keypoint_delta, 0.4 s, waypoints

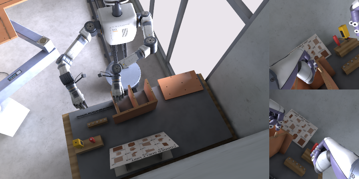R -319 1147 417, 26 91 -31, 41 -39 -82, 0, tips 21 44 81, 18 46 124, 6 43 74, -10 40 66, -22 39 60. L -128 1163 461, -2 91 -41, -16 40 90, 0, tips 21 -44 80, 18 -47 124, 6 -44 74, -10 -40 66, -22 -39 60. Base. Camera 1412, 0 90 43, 100 0 0

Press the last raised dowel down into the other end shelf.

R500500500500500500500501500t501501501i500501500m500500501r500500500l500500501 L500512501501501499500501499t500500500i500500500m500500500r500500501l500500500 B500500500
